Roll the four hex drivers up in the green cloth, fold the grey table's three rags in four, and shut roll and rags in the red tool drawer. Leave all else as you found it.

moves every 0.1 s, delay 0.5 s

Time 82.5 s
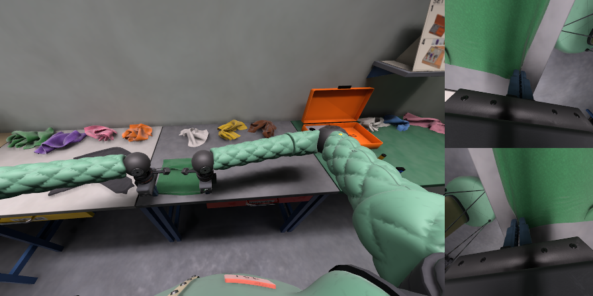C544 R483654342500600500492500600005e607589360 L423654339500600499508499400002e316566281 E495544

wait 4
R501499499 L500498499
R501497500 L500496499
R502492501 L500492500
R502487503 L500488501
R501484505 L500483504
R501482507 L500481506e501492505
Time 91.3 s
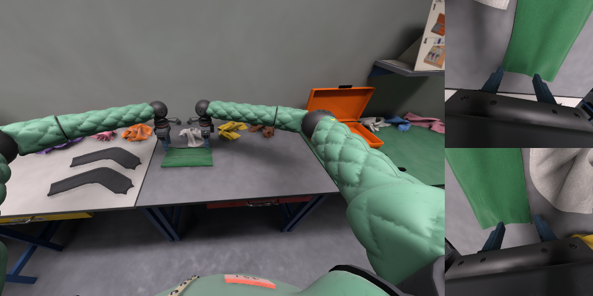C544 R477642407501599488492512599074e594576367 L424642403501599487508487401073e340563318 E495544

R492502477504500500500 L514503479503500500500
R494502483 L510502485503500500500
R497502489501500500500 L507501490
R499500495
L502498498
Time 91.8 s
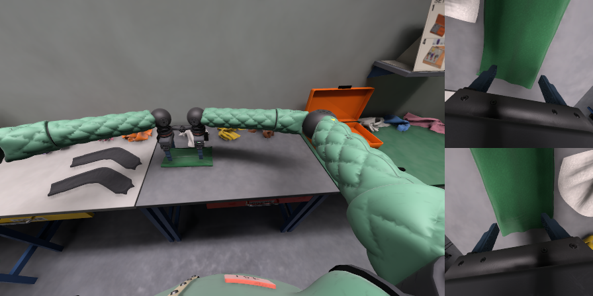C544 R470642392500600497492503600089e594577367 L433642389500600497508497400088e336562314 E495544

L501498499
hold
R501499499
R501500499 L501500499
R501503499 L501502499
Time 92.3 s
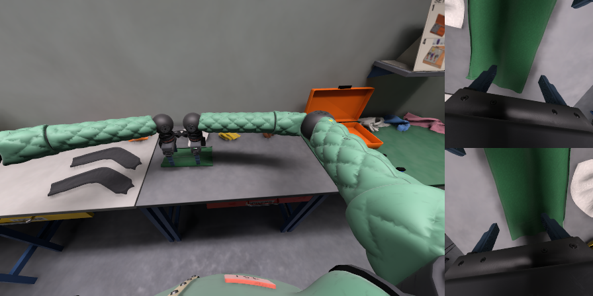C544 R468643388500600500492500600089e593578367 L436643385500600500508500400088e335563313 E495544

R501506499 L501506500
R501510499 L501509501
R501513499 L501513501
R501514500 L501514501
R501513500 L501514500
R501511500 L501512500
R501507499 L501507500
